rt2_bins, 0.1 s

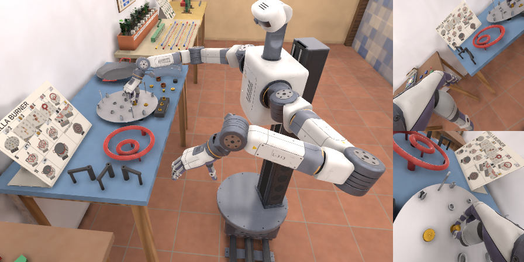R 672 -343 45, 0 0 -100, 79 61 0, 2, tips 14 35 124, 16 59 125, 7 44 65, -9 40 58, -21 40 52. L 420 410 223, 0 0 -100, -94 34 0, 96, tips 15 12 123, 21 -106 124, 4 -106 125, -13 -107 122, -28 -104 102. Base. Camera 489 931 819, -11 -77 -63, -99 14 -1

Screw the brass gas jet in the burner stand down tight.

0 128 129 128 128 129 99 255 128 128 128 128 128 128 128 128 128 128 128 128 128 128 128 128 128 128 128 128 128 0 128 128 128 128 128 128 128 128 128 128 128 128 128 128 128 128 128 128
